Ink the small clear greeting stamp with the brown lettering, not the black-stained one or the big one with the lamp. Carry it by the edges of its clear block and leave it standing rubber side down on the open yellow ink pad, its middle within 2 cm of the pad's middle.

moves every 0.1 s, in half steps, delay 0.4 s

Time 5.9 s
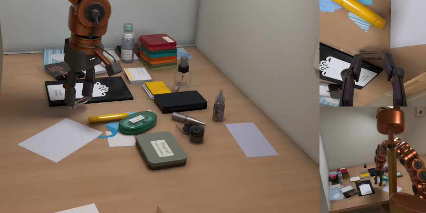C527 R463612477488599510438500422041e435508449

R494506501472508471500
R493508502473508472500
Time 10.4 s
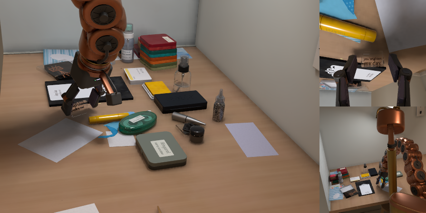C527 R464616474469588535425500434058e452516425

R500506497518500516500
hold
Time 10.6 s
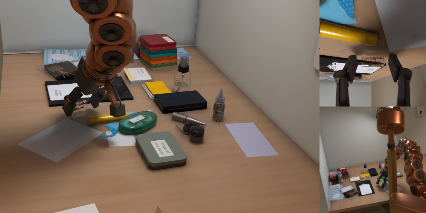C527 R465616473462581544425500434058e457521420

hold
R499500502
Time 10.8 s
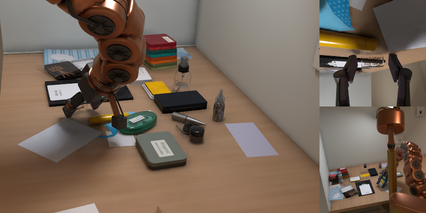C527 R465617473455572552425500434058e460528415

hold
hold
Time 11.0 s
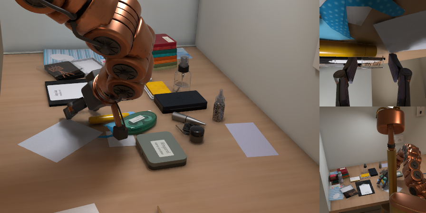C527 R466618472450565557424500435058e463533413

R500500500500500500476
hold
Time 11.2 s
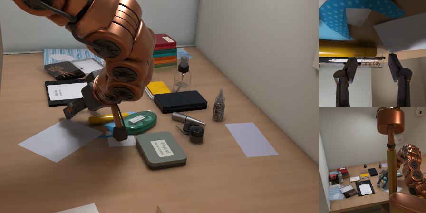C527 R465617472450564558424500434058e463534413

hold
hold
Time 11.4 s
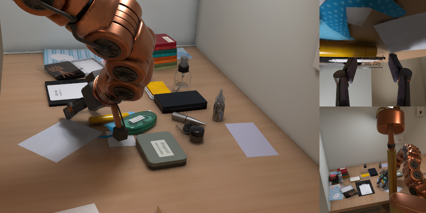C527 R465617472450565558425500434058e463534413

hold
hold
